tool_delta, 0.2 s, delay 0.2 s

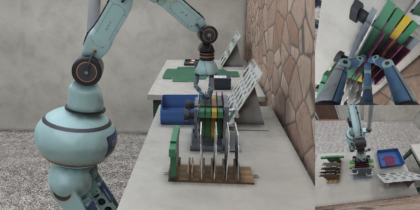R 195 424 1695, 0 100 0, 99 0 -12, 1, tips 0 -11 147, 6 4 146, -6 4 146. Base. Camera 1429, 0 26 96, 100 1 0

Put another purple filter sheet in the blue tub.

R500492500500500500499t500510495i490493493m510494494 B500500500
